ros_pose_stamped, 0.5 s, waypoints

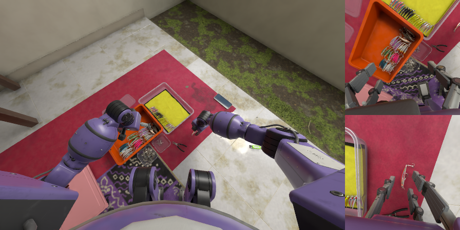R 513 -169 65, 0 0 -100, -74 -67 0, 44. L 440 212 283, 0 0 -100, 0 -100 0, 128. Head 3 69. Camera 280 3 929, 37 2 -93, 5 -100 0
right_pose: {position: {x: 0.5126, y: -0.1687, z: 0.0651}, orientation: {x: 0.914, y: -0.406, z: 0.000, w: 0.000}}
right_gripper: {position: 0.0437}
left_pose: {position: {x: 0.4397, y: 0.2121, z: 0.2835}, orientation: {x: 1.000, y: 0.001, z: 0.000, w: 0.000}}
left_gripper: {position: 0.1280}
head: {pan: 0.051, tilt: 1.196}

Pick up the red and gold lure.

right_pose: {position: {x: 0.5126, y: -0.1687, z: 0.0571}, orientation: {x: 0.929, y: -0.371, z: 0.000, w: 0.000}}
left_pose: {position: {x: 0.4398, y: 0.2119, z: 0.2835}, orientation: {x: 1.000, y: 0.001, z: 0.000, w: 0.000}}
